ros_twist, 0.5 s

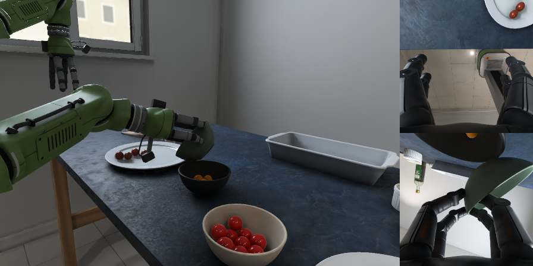R 696 5 1039, 93 -23 -30, 15 95 -28, 0, tips 19 -7 145, 18 7 145, -18 10 145, -18 -4 145. L 503 448 1134, -2 -2 -100, -3 -100 2, 126, tips 18 74 147, 18 -74 147, -18 -74 147, -18 74 147. Camera 299 -437 1189, 65 72 -24, 75 -67 3

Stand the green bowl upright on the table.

right_twist: {linear: {x: 0.019, y: -0.180, z: -0.027}, angular: {x: 0.60, y: 0.07, z: -0.36}}
right_gripper: {position: 0.000}
right_thumb: {thumb_x: 0.000, thumb_y: 0.000, thumb_z: 0.000}
right_index: {index_x: 0.000, index_y: 0.000, index_z: 0.000}
right_middle: {middle_x: 0.000, middle_y: 0.001, middle_z: 0.003}
right_ring: {ring_x: 0.000, ring_y: 0.002, ring_z: -0.002}
left_twist: {linear: {x: 0.000, y: -0.001, z: 0.000}, angular: {x: 0.00, y: 0.00, z: 0.00}}
left_gripper: {position: 0.126}
left_thumb: {thumb_x: 0.000, thumb_y: 0.000, thumb_z: 0.000}
left_index: {index_x: 0.000, index_y: 0.000, index_z: 0.000}
left_middle: {middle_x: 0.000, middle_y: 0.000, middle_z: 0.000}
left_ring: {ring_x: 0.000, ring_y: 0.000, ring_z: 0.000}
